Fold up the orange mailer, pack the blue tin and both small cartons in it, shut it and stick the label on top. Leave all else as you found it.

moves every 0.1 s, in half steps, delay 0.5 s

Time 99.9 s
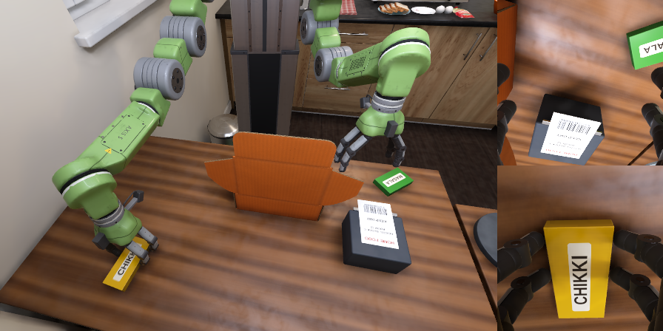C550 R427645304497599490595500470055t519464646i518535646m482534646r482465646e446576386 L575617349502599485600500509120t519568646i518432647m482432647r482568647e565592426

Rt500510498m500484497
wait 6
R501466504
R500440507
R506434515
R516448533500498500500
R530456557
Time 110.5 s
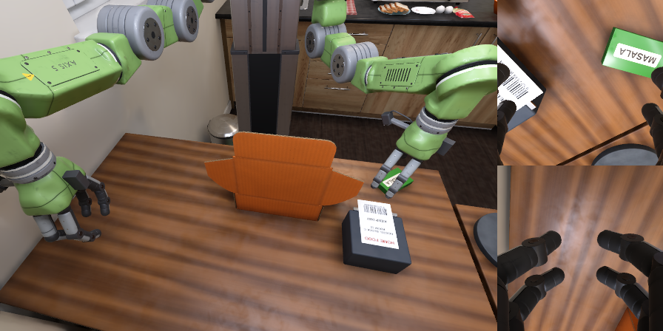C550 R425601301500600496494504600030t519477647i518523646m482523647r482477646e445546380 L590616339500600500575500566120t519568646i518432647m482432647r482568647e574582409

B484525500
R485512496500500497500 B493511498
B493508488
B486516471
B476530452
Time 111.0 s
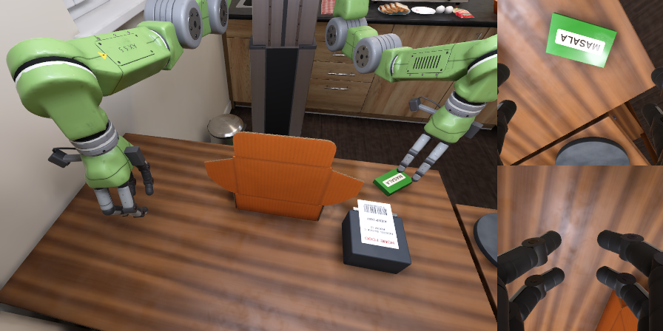C550 R449598315499600495494505600030t519477647i518523646m482523647r482477646e466546392 L614616352499600499575501566120t519568646i518432647m482432647r482568647e595581422

B469539441
B467543438
R519488513 B469539443
B476530455
B486518472
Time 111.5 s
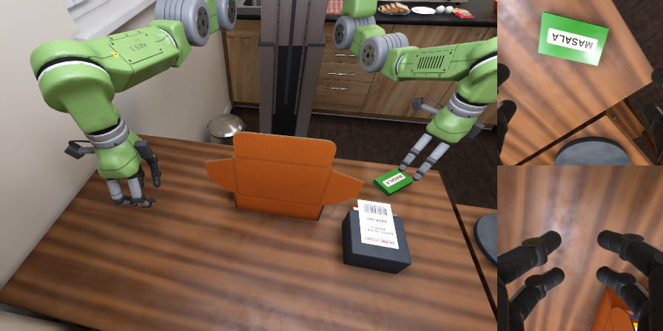C550 R441603325501600496501504600030t519477647i518523646m482523647r482477646e468546403 L609617350501600501580499560120t519568646i518432647m482432647r482568647e600581423

hold
hold
hold
hold
hold
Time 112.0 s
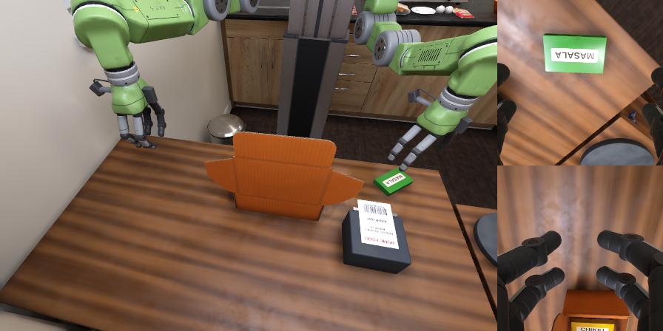C550 R438599359498600495519505598030t519477647i518523646m482523647r482477646e473546429 L607616354499600500589501545120t519568646i518432647m482432647r482568647e606581425

hold
hold
hold
hold
hold
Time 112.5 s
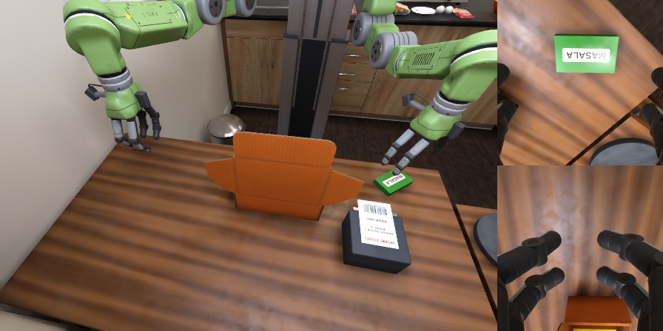C550 R435600357499600495519505598030t519477647i518523646m482523647r482477646e473546429 L604616352500600500590500544120t519568646i518432647m482432647r482568647e606581425

R523498491498500501500 L501514504
R546496475494500502500 L503530508e501520504
R567496460492500503500e518506490 L505546507e500528507
R574498453491500504500 L505552504
R573498451491500504500 L502552503e501526509
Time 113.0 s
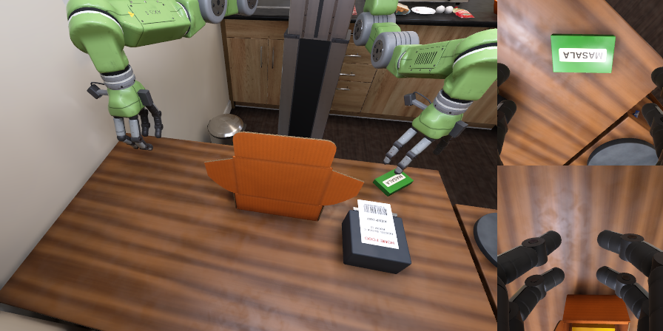C550 R436600357499600495519505598030t519477647i518523646m482523647r482477646e473546429 L605616352500600500590500544120t519568646i518432647m482432647r482568647e606581425

R567498456491500501500 L502544503e500514510
R553496468493500500500 L502536506
R540498477494500502500 L502528506
R522498489 L500512503
L500504503
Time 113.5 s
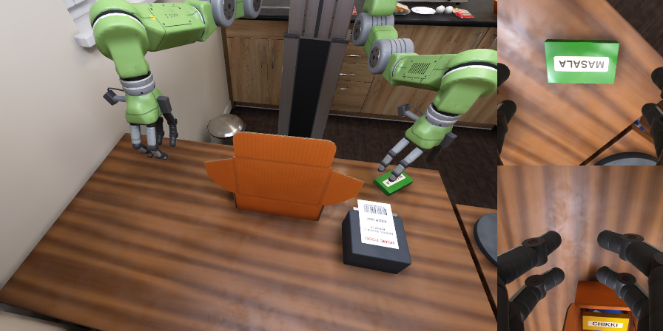C550 R451600347496599489519511598030t519477647i518523646m482523647r482477646e482549425 L605627353500600500590500544120t519568646i518432647m482432647r482568647e606588427

hold
hold
L500498503
hold
R500496507 L501498504
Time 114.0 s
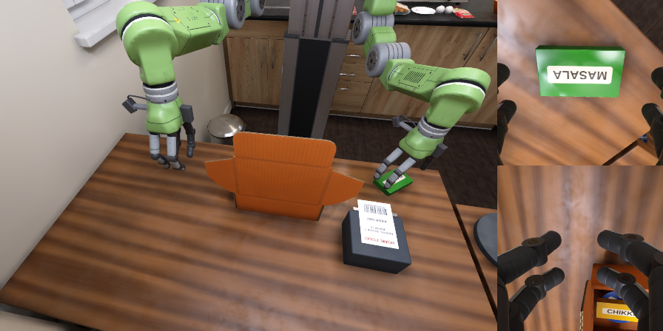C550 R459600340495599486519515597030t519477647i518523646m482523647r482477646e486549422 L606634353500600500590500544120t519568646i518432647m482432647r482568647e606591428

hold
hold
L500498503
hold
R499498506 L500500503
L500514503
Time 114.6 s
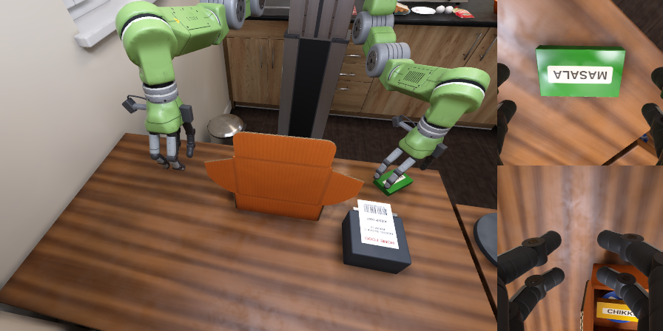C550 R459600340496599485519515597030t519477647i518523646m482523647r482477646e486549423 L606634354500600500590500544120t519568646i518432647m482432647r482568647e606591429

L498528504t500496500i500502500m500502500r500498500
L498540504500498500500t500493500i500504500m500504500r500496500
L500544503i500504500m500504500r500496500
L501540502i500504500m500504500r500496500
L501528502i500504500m500504500r500496500
L500514503i500500499m500500499r500500499
Lt500498501i500505501m500505501r500495501
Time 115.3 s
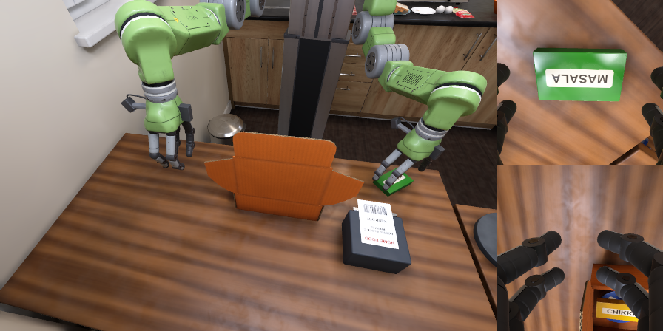C550 R459600341496599485519515597030t519477647i518523646m482523647r482477646e486549423 L605637354500600500590500545116t519566647i518433647m482433647r482567647e606594429

Lt499500500i500501500m500501500r500499500
Lt500499501i500504501m500504501r500496501
Lt500495501i500509501m500509501r500491501
Lt500496499i500503499m500503499r500497499
Lt500497499i500502499m500502499r500498499
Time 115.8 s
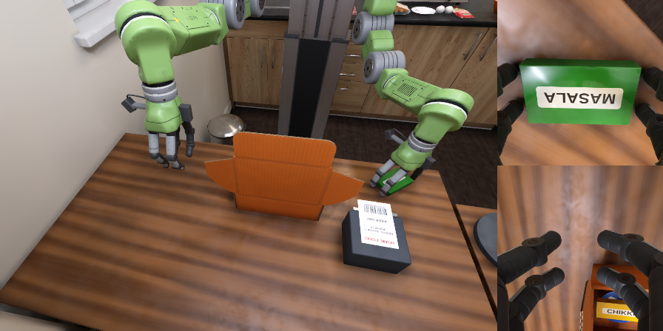C550 R459600340496599485519515597030t519477647i518523646m482523647r482477646e486549423 L605645354500600500589500545107t519561647i518438647m482438647r482562647e606598430

Lt500498499i500502499m500502499r500503499
Lt500497500i500504500m500504500
Lt500496500i500505500m500505500
Lt500499500i500502500m500502500r500497500
Lt500494501i500508501m500508501r500490501
Lt500489501i500514501m500514501r500484501
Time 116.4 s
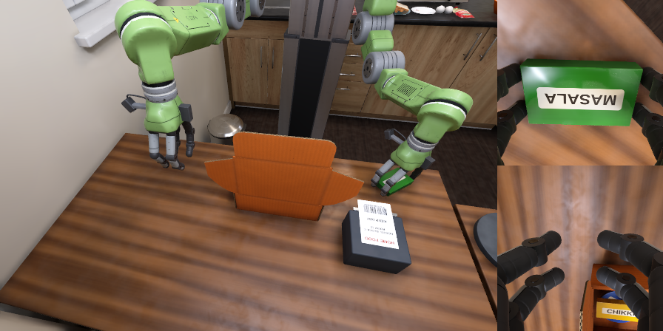C550 R459600340496599485519515597030t519477647i518523646m482523647r482477646e486549423 L605645354500600500589500545094t518556647i518446647m482445647r482556647e606598430

Lt500488501i500517500m500516500r500484501
Lm500516500
Lt500489500
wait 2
L501468502
L498438501500504500500
L486424500500512500500
L467430501500518500500
L440434498500522500500
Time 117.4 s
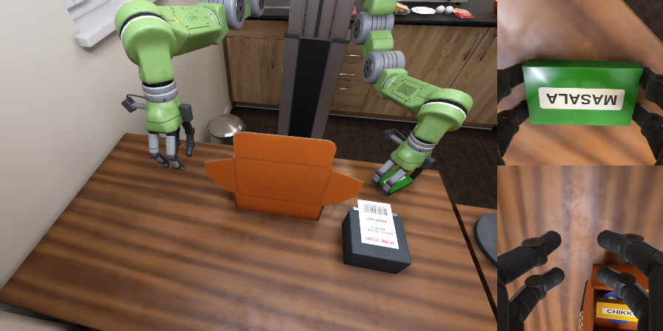C550 R459600340496599485519515597030t519477647i518523646m482523647r482477646e486549423 L605645354500600500589500545089t518554647i518449647m482449647r482554647e606598430

L418438494500524500500
L395444493500526500500
L381450491500524500500
L369456492500524500500
L364460491500524500500
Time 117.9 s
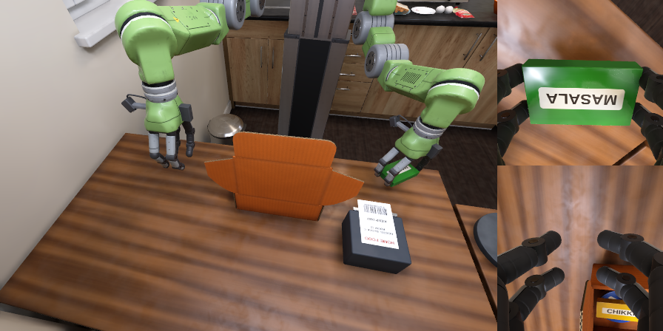C550 R459599341496599485519515597030t519477647i518523646m482523647r482477646e486549423 L601631354500600500593500537089t518554647i518449647m482449647r482554647e604588428

L361468493500524503500
L364476491500524503500
L372486492498524501500
L382494492498524501500
L391508494500524503500
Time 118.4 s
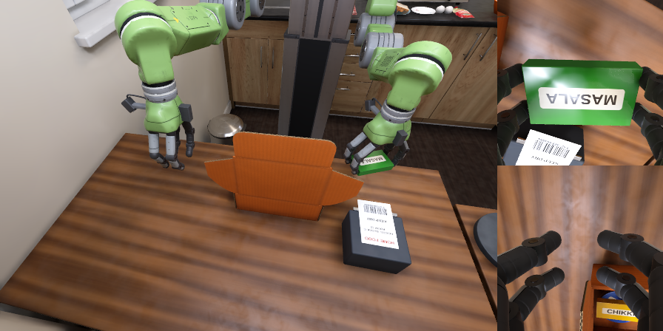C550 R459600340496599485519515597030t519477647i518523646m482523647r482477646e486549423 L572618351501600500599499516089t518554647i518449647m482449647r482554647e591578421

L398520494500522503500
L412526493497520502500
L431526495497516502500
L463516499
R505498507 L490506500
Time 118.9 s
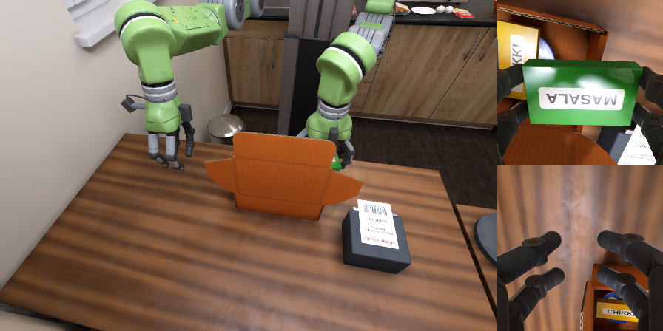C550 R459600340496599485519515597030t519477647i518523646m482523647r482477646e486549423 L538614348501600501600499494089t518554647i518449647m482449647r482554647e573573412

hold
L506500501500500503500
hold
hold
hold
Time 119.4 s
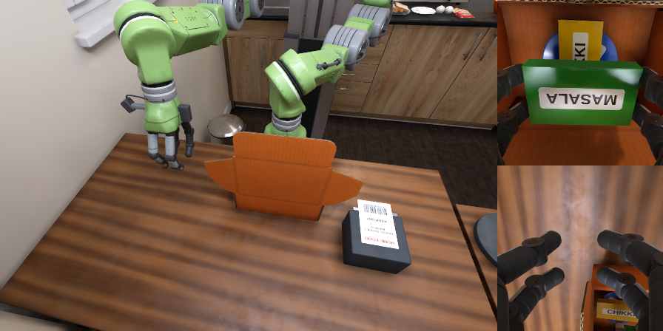C550 R458600340496599485519515597030t519477647i518523646m482523647r482477646e486549423 L520620347501600500598499481089t518554647i518449647m482449647r482554647e564572410

hold
L505496504
L507496503
hold
hold
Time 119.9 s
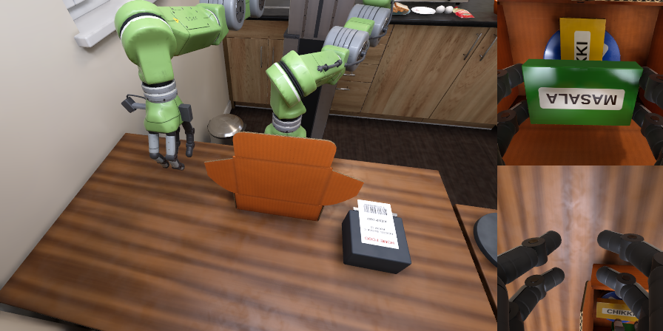C550 R459600340496599485519515597030t519477647i518523646m482523647r482477646e486549423 L520620347500600500598500481089t518554647i518449647m482449647r482554647e564572410

hold
L500522503
L498546504
L500564503
L501562502
L502552503
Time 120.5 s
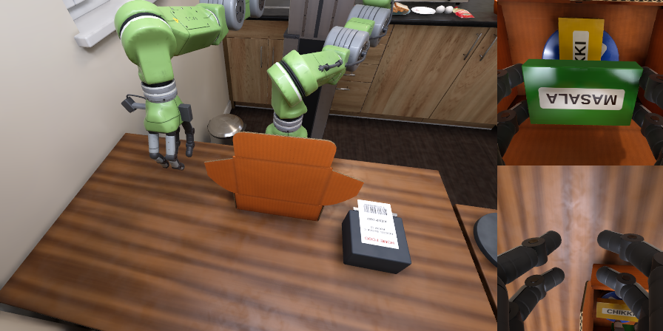C550 R459600340496599485519515597030t519477647i518523646m482523647r482477646e486549423 L521620347500600500598500481089t518554647i518449647m482449647r482554647e565572410

L502536503t500492500i500512500m500511500r500489500
Lt500497500i500504500m500504500r500496500
Lt500501500i500499500m500499500r500501500
Lt500501500i500499500m500499500r500501500
L502496503t500502500i500499500m500499500r500502500
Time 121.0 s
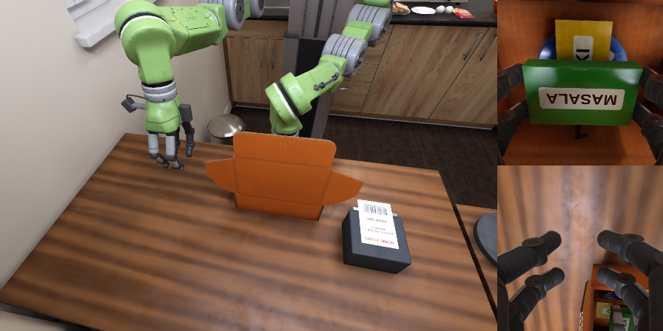C550 R459600340496599485519515597030t519477647i518523646m482523647r482477646e486549423 L520633347500600500598500481089t518554647i518449647m482449647r482554647e565579410

Lt500502500i500498500m500498500r500502500
Lt500505500i500494500m500494500r500505500
Lt500507500i500491500m500491500r500509500
Li500492500r500506500
Lr500502500
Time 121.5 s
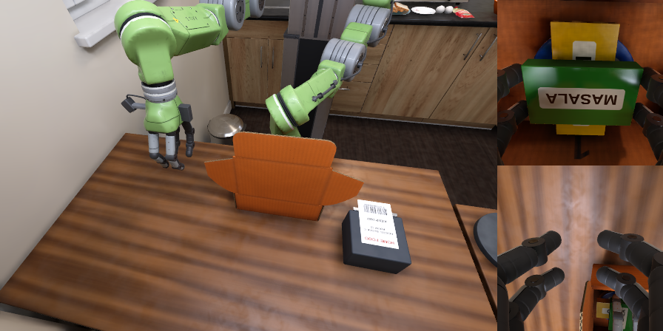C550 R459600341496599485519515597030t519477647i518523646m482523647r482477646e486549423 L520636347500600500598500481093t518556647i518447647m482447647r482556647e565580410

L504498502m500498500
L504494502
L502472503
L502444503t500496500i500501500m500501500r500499500
R502498506 L505424504500508500500t500490500i500507500m500507500r500493500
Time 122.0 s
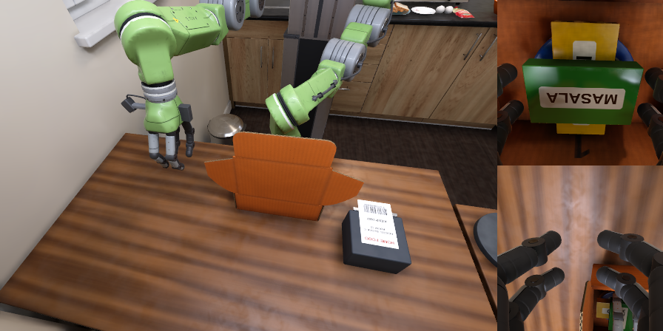C550 R459600341496599485519515597030t519477647i518523646m482523647r482477646e486549423 L520636347500600500598500481110t518564647i518437647m482438647r482564647e565580410

L512418504499520498500t500488500i500511500m500511500r500489500
L536428506499536498500t500491500i500511500m500511500r500489500
L563444510499548498500t500495500i500511500m500511500r500489500
L594458512499554498500t500497500i500511500m500511500r500489500
L617462510499556498500t500496500i500511500m500511500r500489500
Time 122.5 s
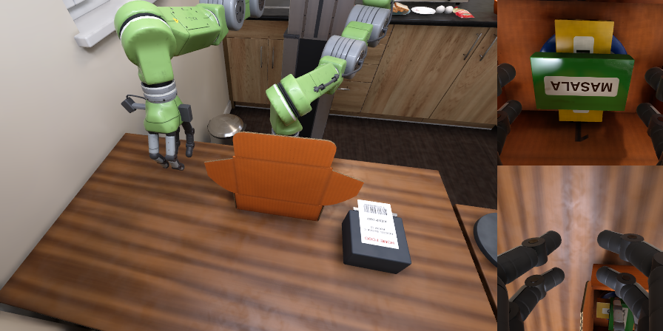C550 R459600340496599485519515597030t519477647i518523646m482523647r482477646e486549423 L520627347500600500598500479104t518559647i518439647m482439647r482561647e565576410

L632468510502558499500t500494500i500511500m500511500r500489500
L636470509500558497500t500492500i500512500m500512500r500488500
R501498504 L629474507499558498500t500491500i500512500m500512500r500488500
L616476504499556498500t500491500i500512500m500512500r500488500
L592478492500556497500t500488500i500506500m500506500r500494500
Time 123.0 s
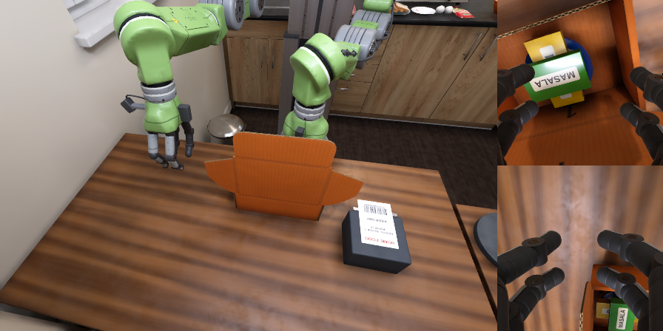C550 R459600341496599486519515597030t519477647i518523646m482523647r482477646e486549423 L538613348500600498582499442076t518549647i518457647m482456647r482543647e575573415

L570478478499558496500t500488500i500506500m500506500r500494500
L548478449498558497500i500502500m500502500r500498500
R501500504e499496498 L532478424498556497500t500498499i500509498m500509498r500491498e503470432
Re498498501 L520480403498552497500t500498500i500502500m500502500r500498500e495466413
L511484397496548498500t500498500i500502500m500502500r500498500
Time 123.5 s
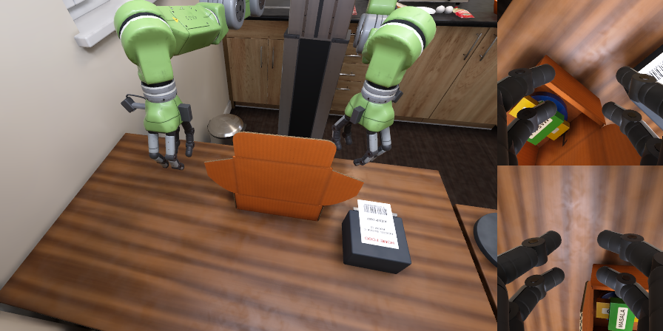C550 R459600341496599486519515597030t519477647i518523646m482523647r482477646e486549423 L568606349498600497543498410045t518534647i518473647m482473647r482527647e591568421

L502486408496540498500t500494499i500506498m500505498r500494498
L498488428497532500500t500497500i500499500m500499500r500501500
L498492460496518501500
L498494487
hold
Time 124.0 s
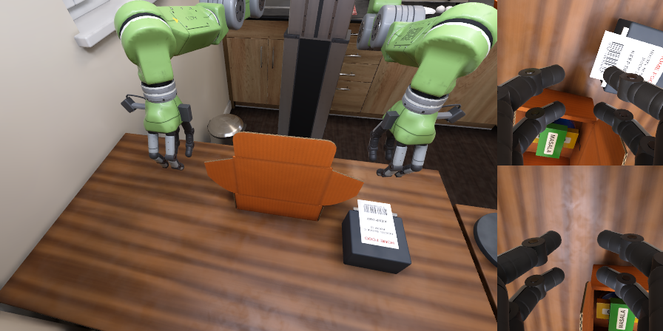C550 R459600340496599485519515597030t519477647i518523646m482523647r482477646e486549423 L576601329499600497496497400031t518526646i518478647m482478647r482522647e592558404

Li500499500r500501500
L500500503
hold
hold
hold
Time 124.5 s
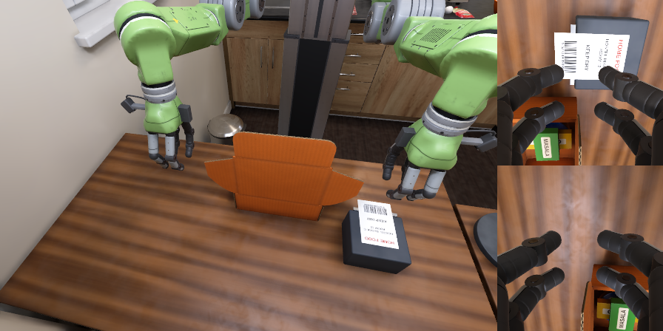C550 R459600340496599485519515597030t519477647i518523646m482523647r482477646e486549423 L575600318499600495481495402029t518523646i518478646m482478646r482522646e591552396

hold
R522498504503500498500 L481498508
R545498498505500497500t500504500i500498500m500497500r500503500 L459498512t500498500i500502500m500502500r500498500
R563498492506500498500t500505500i500496500m500495500r500505500 L439498514
R570498492506500498500t500506500i500496500m500495500 L433498516t500494498i500509497m500509497r500491497
R573498493t500506500i500496500m500495500r500505500 L431498517t500496500i500504500m500504500r500496500
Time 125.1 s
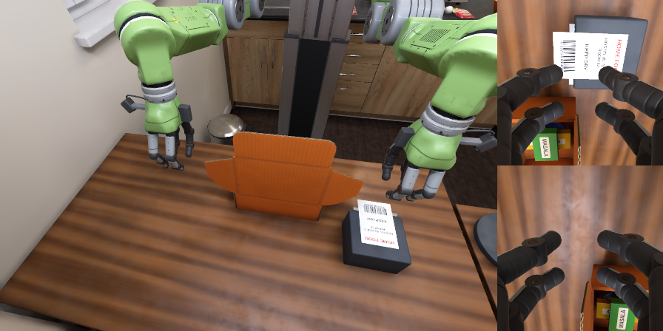C550 R459600340496599486519515597030t519477647i518523646m482523647r482477646e486549423 L575600318499600495481495402029t518523646i518477646m482478646r482523646e591552396

R570498495t500505500i500496500m500495500r500505500 L434500517t500497501i500503501m500503501r500497501
R559498497i500496500m500495500r500505500 L444498515t500498501i500502501m500502501r500498501
R543498499499500498500t500504500i500496500m500495500r500505500 L458498513t500496500i500504500m500504500r500496500
R524498503502500499500t500506500i500496500m500495500r500505500 L477498509t500495500i500505500m500505500r500495500e485506496
Rt500506500i500496500m500494500r500505500 L490498507t500495500
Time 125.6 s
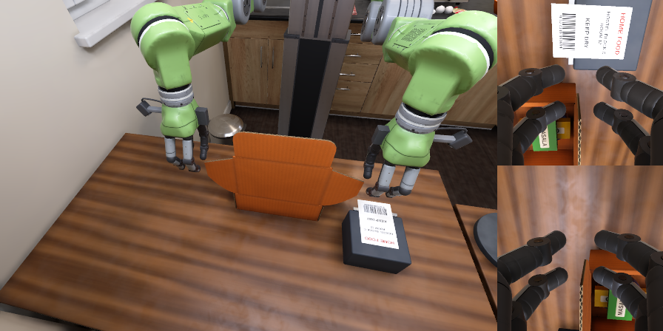C550 R472600338498599490519510598020t519483647i518519646m482518647r482481646e493544419 L562600320499600495481495402020t518518645i518483645m482483645r482517645e584552397

R504498512499508498500t500506500i500495500m500494500r500505500 L502498510498492501500t500495500i500504500m500504500r500496500
R505500521496520498500i500495500m500494499r500505500 L504498517494480502500t500495500i500505500m500505500r500495500
R509502533490540497500t500501499i500495500m500499499r500505500 L505500528491460504500t500495500
R513504542485560493500i500495500 L503502539489440508500t500501500i500505500m500505500r500495500
R518508551480580489500t500509496i500493497m500488495r500507496 L500504549486422515500i500505500m500501500r500495500
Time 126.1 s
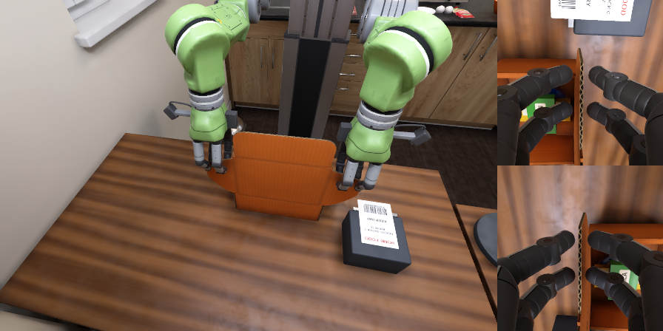C550 R483600335498600491519509598007t519491647i518513646m482511647r482489647e498542418 L551600322499600495481495402010t518513647i518487646m482487646r482513646e579553397

R524510552478590486500t500517493i500486493m500478490r500515492 L495508552484410519500t500492496i500508496m500510495r500492496
R529512545479596481500t500522489i500480488m500471484r500521487 L490510551486404522500t500482492i500515491m500518490r500485491
R532512539479596478500i500479488m500473485r500522487 L485512548488404525500t500478489i500520487m500525486r500479487
R533514530479594473500t499518490 L478512542490404527500t500480490i500520488
R536514526478592472500 L475512537489406530500t500481491
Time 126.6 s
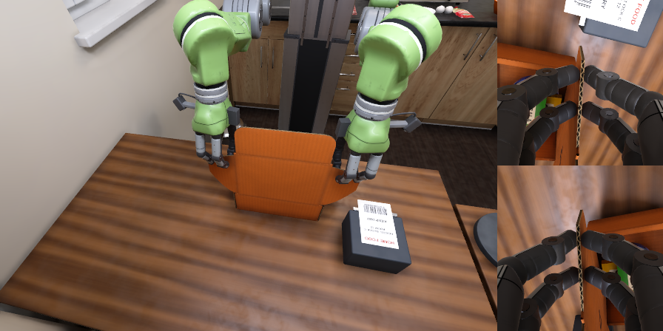C550 R484600341497599484550516585000t519491647i518507647m482511647r482494647e500563426 L552600328498599487515487402002t518511648i518493647m482490648r482507647e581566406

R533514523478582472500 L476510532487418531500
R529516521476566476500 L481512528485434530500t500482491
R521524527465542485500 L489520532474458526500
R517536535456522497500 L498530538462478519500
R512544541449508504500 L504540544453492513500
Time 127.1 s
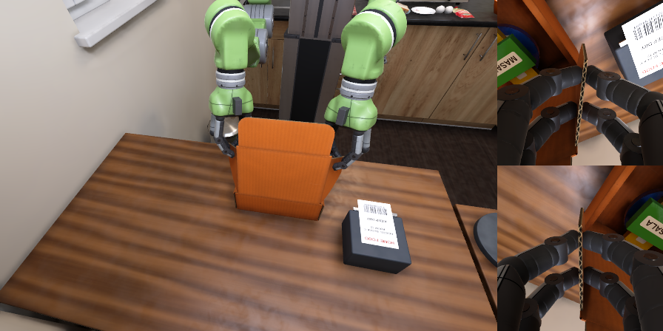C550 R491603350494595468598512517000t519495646i518508646m482508647r482494646e505584437 L549603339495596471585489448000t519508646i518495645m482492646r482506646e581585418

R509550540447502508500 L507544541448498510500
R507552534448500510500 L507548534447502508500
R505552528449498511500 L505546528450504508500
R503546522456496511500 L505540521456504507500
R504538517465496510500 L503532515465504503500
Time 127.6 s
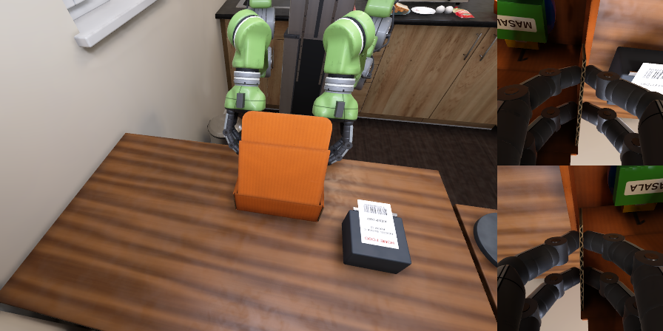C550 R497609356489583445597496474000t519495646i518508646m482507647r482494646e509606455 L546609346490585448599504488000t519508646i518495645m482493646r482506646e585606434

R501522509480498507500 L501516509480504499500
R501506504493498505500 L501502504493502497500
L500494500499502498500
hold
R501500502500500500500
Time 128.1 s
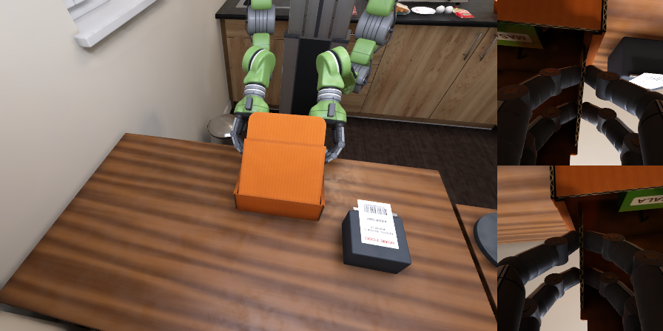C550 R498620362484553417597495478000t519495646i518508646m482508647r482495646e512622485 L547620353484555418599505485000t519508646i518495645m482493646r482506645e599622460

Rt500517492i500477488r500523487
hold
Rt500514493i500481490m500479489r500519489 Lt500485493i500517491m500518490r500483491
Rt500505498i500493497m500492497r500508497 Lt500494498i500507497m500507497r500493497
Rt500500499i500501500m500501500r500499500 Lt500501500i500499500m500499500r500501500
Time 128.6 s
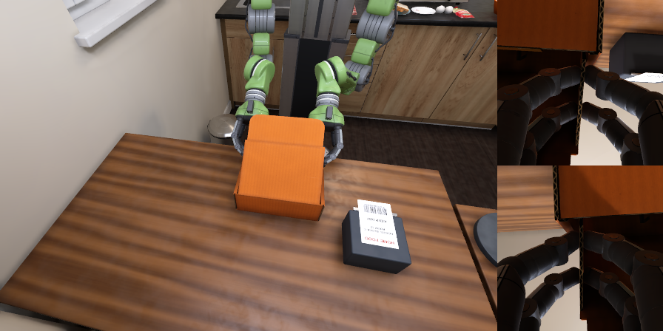C550 R498621363483549414598497479000t519495646i518508646m482507647r482494646e512623486 L548621353483552416598503483000t519508646i518495645m482493646r482506646e600622461

Rt500499500i500501500r500499500 Lt500501500m500499500r500501500
Rt500499500i500501500m500501500r500499500 Lt500501500i500499500m500499500r500501500
Rt500498500i500502500m500502500r500498500 Lt500502499i500498499m500498499r500501499
Rt500495499i500505500m500505499r500495499 Lt500504499i500495500m500495500r500504499
R501498502t500492499i500506500m500506499r500493499 Lt500505499i500494501m500495500r500506500
Ri500503500m500504500r500495500 Lt500503500i500494501
Rt500497500m500502500 Li500496501
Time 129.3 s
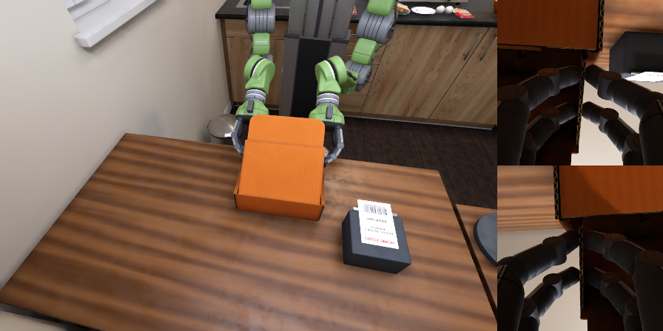C550 R498621363483549414598497479001t519493647i518510646m482509647r482492647e512623486 L548620353483551416598503483001t519510647i518493645m482491646r482509646e600622461

R501496504 L502498503
R504484524504500499500t500501500 L506484523504500499500t500499500m500499500
R508468546513498498500t500498500i500503500m500503500r500496500 L509468545512500496500
R501460550530494498500t500493500i500508500m500508500r500492500 L516458547529504489500
R488460542549488500500e496486466 L524458534546512482500e464456442
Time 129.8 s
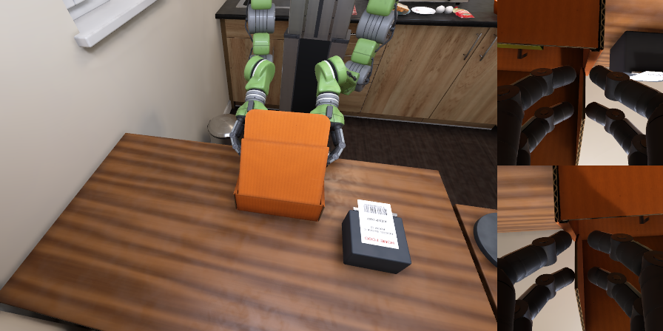C550 R498621363483549414598497479015t519484646i518515646m482515647r482486646e512623486 L547620353483551416598503482013t519516646i518487646m482486646r482514646e600622461

R460466526558478503500r500495500 L549464510554522476500
R430476515561470506500 L572472488553530475500t500499500i500501500m500501500r500499500
R424480510557466509500 L574484480550534474500i500503499m500503499r500497499
R434474507548462513500 L557486484543540475500t500494498i500510497m500510497r500491497
R453464503529456524500e469446439 L534492493528550480500t499500500i500501500m500501500r500500501e500456461
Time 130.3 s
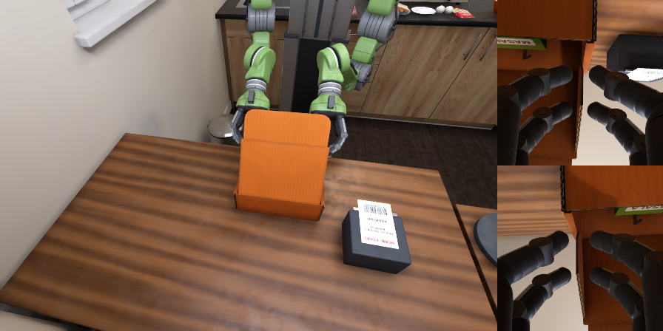C550 R498616371486560422598499481023t519480646i518519646m482520647r482481646e511620482 L550615361485563424598501481013t519515646i518486646m482485646r482515646e597618457

R470458499507450531500 L514504500512558486500t500496498i500506498m500505498r500495498
R482452495497446534500 L503514500503564490500t500502501i500496502m500496502r500503502
R484448492494444536500 L497520500500566490500
R486450488494444536500 L495526496499566491500
R492454486495444538500 L491530494501566492500t500503501i500496501m500496501r500503501
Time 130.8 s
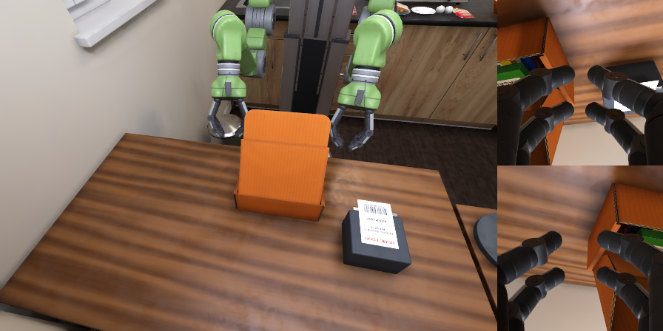C550 R483611375497589455599510512029t519478646i518523646m482523647r482477646e501603460 L565610359485591461587493451004t519511645i518491645m482491645r482510645e595602439

R504458485495446538500 L491528494503564493500i500497500
R516460484496446539500 L488524494501564494500m500498500r500502500
R526464484495450538500 L479520488500562497500
R531466485495454535500 L471516484504556499500
R530474487496462529500 L467512481506546501500
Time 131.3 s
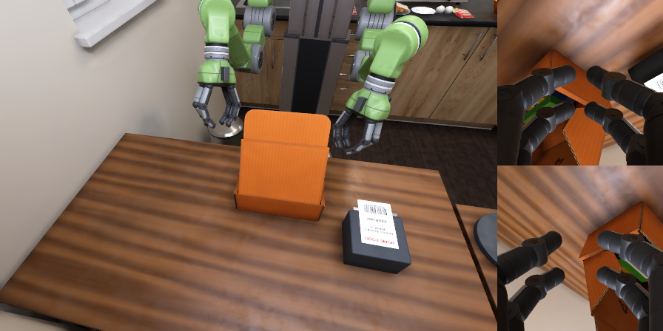C550 R478599372493586450575538555029t519478646i518523646m482523647r482477646e499598457 L565616359475594475546489412009t518513646i518488647m482487647r482513647e597600435

R524480488498472521500 L471510484504536502500
R514490495499484513500 L481504491501522502500
R506494501 L492500499
hold
hold
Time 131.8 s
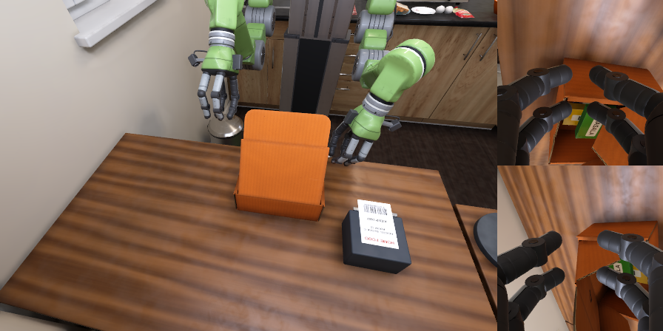C550 R484589368489581443528558577029t519478646i518523646m482523647r482477646e503594455 L559622356470595494494492401014t518515647i518485647m482485647r482515647e595594426

hold
L501498502
R499500498
L498498501
R500498500
